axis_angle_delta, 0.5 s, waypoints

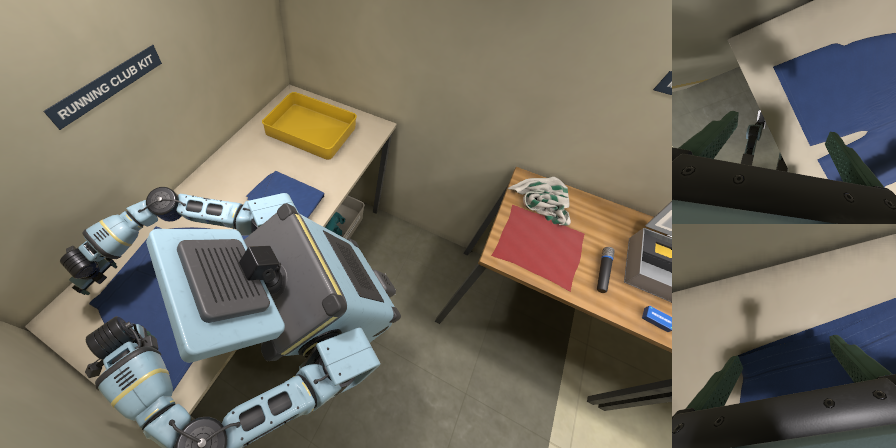R 682 -437 77, 18 -29 -94, -83 -55 1, 110. L 499 -1 234, 0 0 -100, 0 -100 0, 110. Base. Camera 143 403 1204, -25 -50 -83, -90 44 0

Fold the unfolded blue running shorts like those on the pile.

right position: 0.0 0.0 -0.5; rotation: 0.96 -0.11 0.27 0.1; gripper: 8.9
left position: 1.0 -0.2 -3.9; rotation: 0.00 0.00 -1.00 12.9; gripper: 9.0
base: 0.0 0.0 0.0
